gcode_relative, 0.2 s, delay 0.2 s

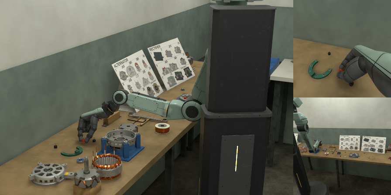R 214 614 32, -38 30 -87, 58 81 2, 3, tips 19 40 149, 21 70 151, 8 53 82, -13 49 73. Base. Camera -1744 479 884, 95 -8 -32, -8 -100 0

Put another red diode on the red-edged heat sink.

G91 G1 X25.1 Y-23.5 Z13.1 A0.0 B-0.1 C-2.8 S0.0
M100 (middle) 0.0 0.1 1.5
